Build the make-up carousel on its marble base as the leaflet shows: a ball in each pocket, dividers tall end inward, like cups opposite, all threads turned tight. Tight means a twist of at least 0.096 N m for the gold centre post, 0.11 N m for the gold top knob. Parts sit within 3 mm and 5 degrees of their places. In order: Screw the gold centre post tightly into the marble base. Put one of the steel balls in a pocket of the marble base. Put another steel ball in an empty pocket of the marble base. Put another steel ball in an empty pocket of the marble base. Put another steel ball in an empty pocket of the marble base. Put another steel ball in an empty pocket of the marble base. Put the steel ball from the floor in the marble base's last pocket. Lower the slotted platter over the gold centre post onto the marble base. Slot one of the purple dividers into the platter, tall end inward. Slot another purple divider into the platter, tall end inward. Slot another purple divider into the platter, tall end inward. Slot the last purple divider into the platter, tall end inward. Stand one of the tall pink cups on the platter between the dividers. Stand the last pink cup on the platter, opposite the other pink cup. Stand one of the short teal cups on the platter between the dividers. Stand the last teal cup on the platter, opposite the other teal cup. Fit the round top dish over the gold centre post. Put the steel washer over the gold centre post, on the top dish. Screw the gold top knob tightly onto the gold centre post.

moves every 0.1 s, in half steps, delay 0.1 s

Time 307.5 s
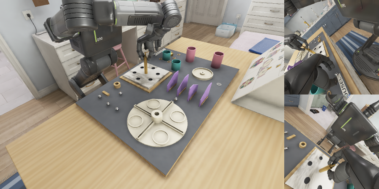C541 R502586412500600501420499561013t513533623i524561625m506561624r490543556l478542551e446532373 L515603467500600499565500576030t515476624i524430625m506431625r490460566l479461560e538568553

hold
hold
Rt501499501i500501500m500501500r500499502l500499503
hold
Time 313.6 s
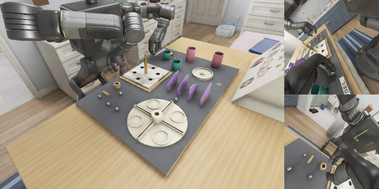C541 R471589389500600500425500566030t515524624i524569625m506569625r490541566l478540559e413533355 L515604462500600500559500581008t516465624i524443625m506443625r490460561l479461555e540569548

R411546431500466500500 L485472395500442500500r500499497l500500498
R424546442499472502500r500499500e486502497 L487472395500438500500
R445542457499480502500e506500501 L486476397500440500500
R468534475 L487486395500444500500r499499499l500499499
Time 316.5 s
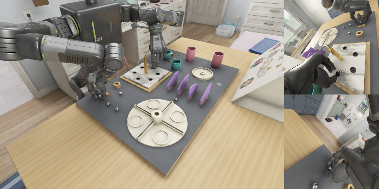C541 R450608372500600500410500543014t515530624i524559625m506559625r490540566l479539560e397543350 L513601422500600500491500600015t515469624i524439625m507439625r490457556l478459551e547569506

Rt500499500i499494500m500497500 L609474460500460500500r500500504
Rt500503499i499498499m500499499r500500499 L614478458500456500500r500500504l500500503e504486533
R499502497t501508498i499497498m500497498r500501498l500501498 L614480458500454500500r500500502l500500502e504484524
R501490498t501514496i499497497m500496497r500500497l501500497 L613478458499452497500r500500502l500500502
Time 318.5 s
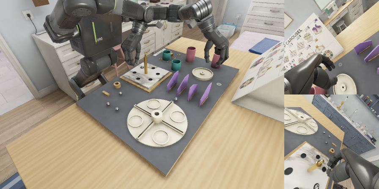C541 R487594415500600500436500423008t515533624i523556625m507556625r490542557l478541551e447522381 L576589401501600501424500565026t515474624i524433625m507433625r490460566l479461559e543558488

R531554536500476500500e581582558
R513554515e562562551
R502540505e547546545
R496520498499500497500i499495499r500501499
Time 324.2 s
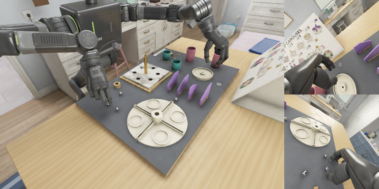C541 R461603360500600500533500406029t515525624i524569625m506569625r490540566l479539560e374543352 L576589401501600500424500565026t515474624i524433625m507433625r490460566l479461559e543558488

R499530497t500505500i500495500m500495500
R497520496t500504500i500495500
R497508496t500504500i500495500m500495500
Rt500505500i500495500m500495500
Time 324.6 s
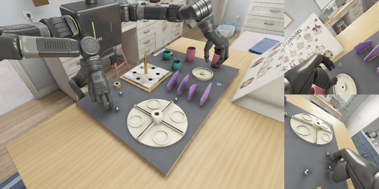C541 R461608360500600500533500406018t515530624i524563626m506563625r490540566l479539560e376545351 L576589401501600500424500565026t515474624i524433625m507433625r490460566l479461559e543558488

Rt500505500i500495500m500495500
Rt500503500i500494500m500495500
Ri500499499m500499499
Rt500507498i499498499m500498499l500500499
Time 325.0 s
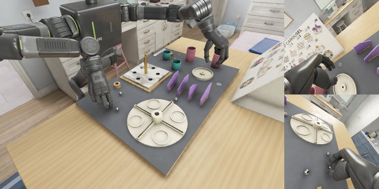C541 R461608360500600500533500406010t515533625i524558626m506559626r490540566l479539560e375545351 L576589401501600500424500565026t515474624i524433625m507433625r490460566l479461559e543558488

R496502498t501512496i499497498m500496498r500500497l500500497
R501492503500498500500t501514495i499495498m500495497l501500497
R508480511500496500500t501512496i499494498m500494497r500500497
R525470530500488500500i498493498m500493497r500500497l501501497
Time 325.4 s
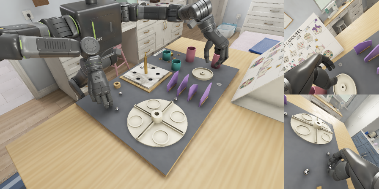C541 R461608361500600500533500406008t515535625i524557626m506559626r490540564l479539558e376545351 L576589401501600500424500565026t515474624i524433625m507433625r490460566l479461559e543559488

R542466554500480500500e612440500
R557466575500470500500r500500497e631430507
R565468586500462500500r500500497l500500498
R567472589502458501500
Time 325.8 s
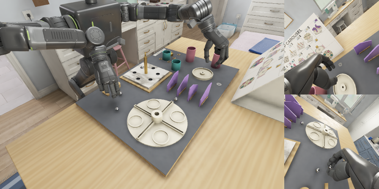C541 R469601371500600499545499411008t515535624i524557626m507559625r490540561l479540555e385539351 L576589401501600500424500565026t515474624i524433625m507433625r490460566l479461559e543558488

R569472590503458499500r500501497l500500498
R569480590501460498500
R566492587501466498500e650458541
R551520568501476498500i499494498r499501499l500501499e641474543
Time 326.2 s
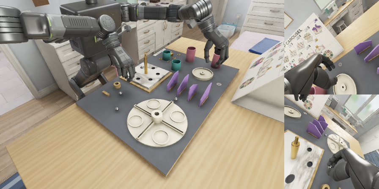C541 R483596389500600499568500427008t515535624i524557626m507559625r491540557l479540552e401532353 L576589401501600500424500565026t515474624i524433625m507433625r490460566l479461559e543558488

R532546543501486498500
R513552518
R503538504r500502499l500501499
hold
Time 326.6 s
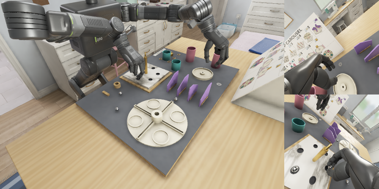C541 R491602400500600500576500435007t515535624i524557626m507559625r490541557l478541552e415533355 L576589401501600500424500565026t515474624i524433625m507433625r490460566l479461559e543558488

R497508496
hold
hold
hold
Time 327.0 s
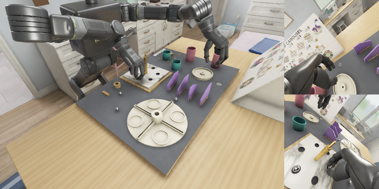C541 R491604400501600500576499435007t515535624i524557626m507559625r490543556l478542551e416534355 L576589401501600500424500565026t515474624i524433625m507433625r490460566l479461559e543558488

Rt501506499i499497499m500496499
R496502494t501500500i500501500m500499500
R496500494t500499500m500501500
R496498494t500498500i500502500m500502500
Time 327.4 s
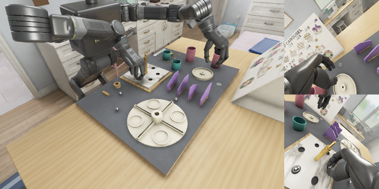C541 R491604400500600500576500435008t515535625i524557626m507559626r490543556l478542551e416534355 L576589401501600500424500565026t515474624i524433625m507433625r490460566l479461559e543558488

R496490494t500498500i500502500m500503500
R494480486t500498500i500503500m500503500
R483472462500496500500t500493500i500509500m500508500r500499504l500499503
R472472435500492500500t500492500i500510500
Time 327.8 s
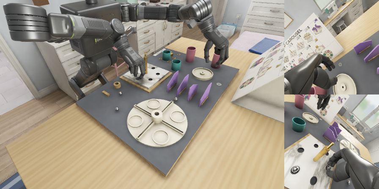C541 R491602400500600500576500435014t515532625i524560626m507562626r490543556l478542551e414533355 L576589401501600500424500565026t515474624i524433625m507433625r490460566l479461559e543558488

R459482408500486500500r500498507l501498506
R451496391500482500500l500499504
R449502381500480500500r500500504l500500503e425514494
R451504382500480500500r500500502l500500502
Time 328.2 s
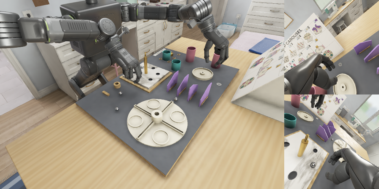C541 R485598385500600500581500442030t515524625i524569626m507569626r490541562l478539556e393537351 L576589401501600500424500565026t515474624i524433625m507433625r490460566l479461559e543558488

R453504387500480500500r500500502
R454508395499482502500
R459512411499486502500l501500501
R467518428500490500500r500499501
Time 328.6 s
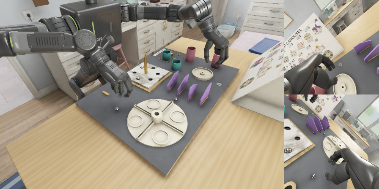C541 R476599363500600500588500453030t515524625i524570626m507569626r490541565l478539558e372545352 L576589401501600500424500565026t515474624i524433625m507433625r490460566l479461559e543558488

R477520455500494500500l500500501
R488520474
R494514490
hold
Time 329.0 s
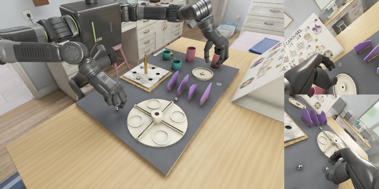C541 R471602353500600500590500457030t515524625i524570626m507569626r490540566l478539559e366549353 L576589401501600500424500565026t515474624i524433625m507433625r490460566l479461559e543559488

hold
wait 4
R498500499
hold
hold
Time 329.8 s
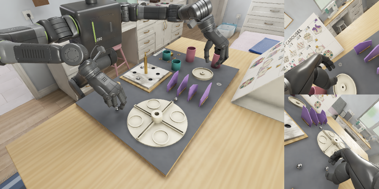C541 R471603352500600500590500457030t515524625i524570626m507569626r490540566l478539559e365549354 L576589401501600500424500565026t515474624i524433625m507433625r490460566l479461559e543558488

hold
R497514496t500506500i500494500m500494500
R497526496
R496532498t500506500i500493500m500494500e546480489
R498528499t500505499i500493499m500494499
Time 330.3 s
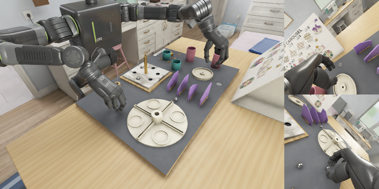C541 R471606352500600500590500457020t515529625i524565626m507564626r490540566l478539559e366550353 L576589401501600500424500565026t515474624i524433625m507433625r490460566l479461559e543558488

R498518499t500505500i500493500m500494500
Rt500505500i500494500m500494500
Ri499495500m500495500
Rt500501499i499498499m499498499
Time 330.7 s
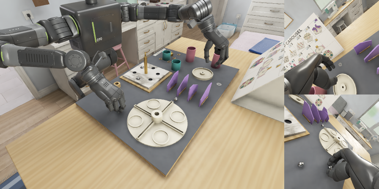C541 R471608353500600500590500457011t515533625i524558626m507559626r490540566l478539559e366550353 L576589401501600500424500565026t515474624i524433625m507433625r490460566l479461559e543559488

Rt500506498i499497499m499497498l501500500
Rt501511496i499496498m499496497r500500497l501500498
R497502496t501514496i499495498m500495498
R498500499t501512496i499494498r500500497l501500497
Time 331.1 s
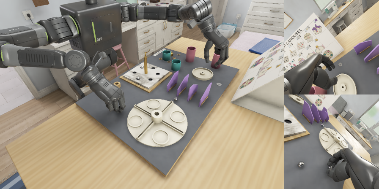C541 R471608353500600500590500457008t515533624i524557625m506557625r490540565l479539558e366550353 L576589401501600500424500565026t515474624i524433625m507433625r490460566l479461559e543559488

R503490504m500495498r500500497
R511480514t500511497r500500497l500500498
R529470537500504500500r500500497l500500498
R549466562500510500500
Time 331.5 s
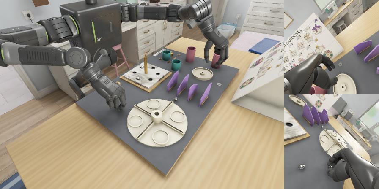C541 R473606355500600500590500456008t515534624i524557626m506557625r490540561l479540555e367549353 L576589401501600500424500565026t515474624i524433625m507433625r490460566l479461559e543559488

R566466587500516500500r500501497l500501498
R576470598502518501500e674422497
R578472603500520500500
R581470603500520500500r499501498l500501498
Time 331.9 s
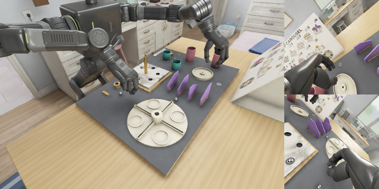C541 R484600369500600500586500449008t515534624i524557626m506557625r490540558l479540553e384541351 L576589401501600501424500565026t515474624i524433625m507433625r490460566l479461559e543559488

R580476604500520500500
R576488598500518500500
R558520578501512498500r500502499
R538548550501506498500
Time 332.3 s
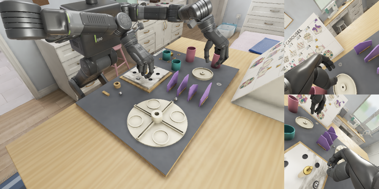C541 R501595390499600499578500438008t515534624i524557626m506557625r490541557l478541552e413532355 L576589401501600500424500565026t515474624i524433625m507433625r490460566l479461559e543559488

R516554521e597506539
R504540504
R497520496
hold
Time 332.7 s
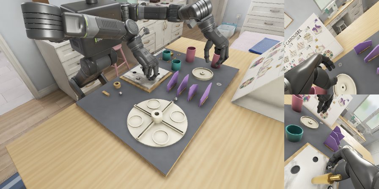C541 R506603397500600500576500435008t515534624i524557626m506557625r490543556l478541551e424533358 L576589401501600500424500565026t515474624i524433625m507433625r490460566l479461559e543558488

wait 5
R496504494
hold
hold
R497504496500502500500
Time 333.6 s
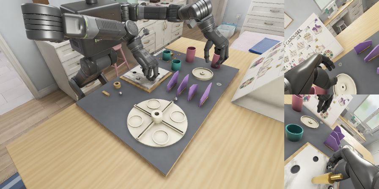C541 R506604397500600500577500436008t515534624i524557625m506557625r490543556l478541551e424534358 L576589401501600500424500565026t515474624i524433625m507433625r490460566l479461559e543558488

hold
hold
Rt500506499i499497499m500497499
R497502496t501500500i500501500m500499500
Rt500499500m500501500
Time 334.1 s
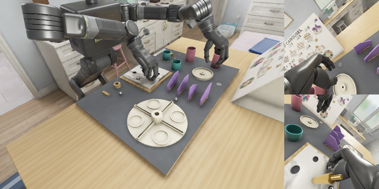C541 R506604397500600500576500435008t515534624i524557625m506557625r490543556l478541551e424534358 L576589401501600500424500565026t515474624i524433625m507433625r490460566l479461559e543558488

R497498496t500498500i500502500m500502500
R498488495t500498500i500502500m500503500
R504472488t500497500i500503500m500503500
R519454467t500492500i500509500m500509500r500499502l500499502
